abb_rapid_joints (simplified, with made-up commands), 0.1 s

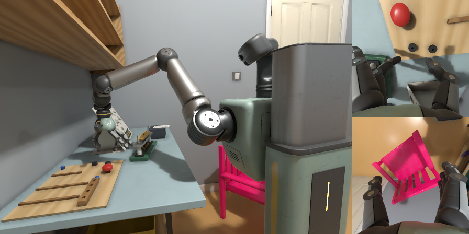R joints -18 141 18 97 -74 46 30, 485 -429 134, 0 0 -100, 0 100 0, 126, tips 0 -75 145, 23 74 147, 0 74 147, -23 74 147. L joints 143 7 105 102 54 46 44, 355 598 87, 0 -1 -100, 32 95 0, 54, tips 0 43 145, 23 -100 131, 0 -28 147, -23 -102 129. Torso joints 446. Base. Camera -491 492 338, 95 -26 -15, -27 -96 -6
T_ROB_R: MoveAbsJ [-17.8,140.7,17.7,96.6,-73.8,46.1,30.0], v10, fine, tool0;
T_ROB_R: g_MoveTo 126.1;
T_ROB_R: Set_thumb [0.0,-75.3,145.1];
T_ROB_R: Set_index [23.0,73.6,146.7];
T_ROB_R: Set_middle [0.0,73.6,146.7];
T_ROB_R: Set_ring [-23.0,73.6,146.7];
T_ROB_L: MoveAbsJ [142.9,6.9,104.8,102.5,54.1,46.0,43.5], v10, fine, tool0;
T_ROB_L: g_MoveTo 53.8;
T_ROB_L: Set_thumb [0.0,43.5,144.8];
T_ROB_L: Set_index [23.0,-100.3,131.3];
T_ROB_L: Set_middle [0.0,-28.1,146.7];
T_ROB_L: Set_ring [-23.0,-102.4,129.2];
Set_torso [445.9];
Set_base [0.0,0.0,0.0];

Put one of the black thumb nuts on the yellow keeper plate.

T_ROB_L: MoveAbsJ [140.3,8.2,105.0,103.5,53.2,42.4,41.7], v200, fine, tool0;
T_ROB_L: g_MoveTo 42.9;
T_ROB_L: Set_thumb [0.0,34.0,144.8];
T_ROB_L: Set_index [23.0,-102.7,129.0];
T_ROB_L: Set_middle [0.0,-24.6,146.7];
T_ROB_L: Set_ring [-23.0,-103.1,129.4];
